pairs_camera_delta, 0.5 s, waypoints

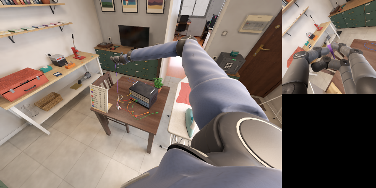R -293 -368 1103, -54 -22 81, 76 29 59, 0, tips 0 -10 166, 15 14 176, -15 -25 119. Base. Camera 1731, 0 -72 -69

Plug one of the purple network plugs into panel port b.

position x=+3 y=-13 z=-93 rotation rx=+4.0 ry=-1.8 rz=+1.6 thumb thumb_x=+0 thumb_y=+12 thumb_z=-7 index index_x=+0 index_y=-16 index_z=-7 middle middle_x=+0 middle_y=+0 middle_z=+0 | base forward=+0 left=+0 turn_left=+0.0
